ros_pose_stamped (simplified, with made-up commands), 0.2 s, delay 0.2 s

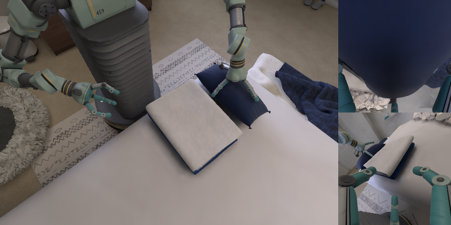R 387 -220 162, 74 58 -35, 10 -60 -79, 92, tips 0 -54 147, 46 26 146, -47 27 146. L 672 284 87, 42 -3 -91, -39 90 -21, 142, tips 0 109 127, 96 -56 128, -96 -55 129. Camera 795 -296 778, -32 33 -89, 66 75 4
right_pose: {position: {x: 0.3871, y: -0.2203, z: 0.1617}, orientation: {x: -0.809, y: 0.139, z: -0.383, w: 0.423}}
right_gripper: {position: 0.0915}
right_thumb: {thumb_x: 0.0000, thumb_y: -0.0538, thumb_z: 0.1465}
right_index: {index_x: 0.0465, index_y: 0.0264, index_z: 0.1465}
right_middle: {middle_x: -0.0468, middle_y: 0.0271, middle_z: 0.1461}
left_pose: {position: {x: 0.6724, y: 0.2836, z: 0.0869}, orientation: {x: -0.216, y: 0.952, z: -0.062, w: 0.206}}
left_gripper: {position: 0.1421}
left_thumb: {thumb_x: 0.0000, thumb_y: 0.1087, thumb_z: 0.1271}
left_index: {index_x: 0.0962, index_y: -0.0556, index_z: 0.1279}
left_middle: {middle_x: -0.0957, middle_y: -0.0553, middle_z: 0.1288}

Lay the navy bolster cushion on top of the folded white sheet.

right_pose: {position: {x: 0.3875, y: -0.2202, z: 0.1615}, orientation: {x: -0.810, y: 0.139, z: -0.383, w: 0.422}}
right_gripper: {position: 0.0917}
right_thumb: {thumb_x: 0.0000, thumb_y: -0.0532, thumb_z: 0.1466}
right_index: {index_x: 0.0464, index_y: 0.0263, index_z: 0.1464}
right_middle: {middle_x: -0.0465, middle_y: 0.0268, middle_z: 0.1461}
left_pose: {position: {x: 0.6730, y: 0.2840, z: 0.0825}, orientation: {x: -0.216, y: 0.952, z: -0.062, w: 0.208}}
left_thumb: {thumb_x: 0.0000, thumb_y: 0.1049, thumb_z: 0.1319}
left_index: {index_x: 0.0894, index_y: -0.0514, index_z: 0.1342}
left_middle: {middle_x: -0.0960, middle_y: -0.0554, middle_z: 0.1285}
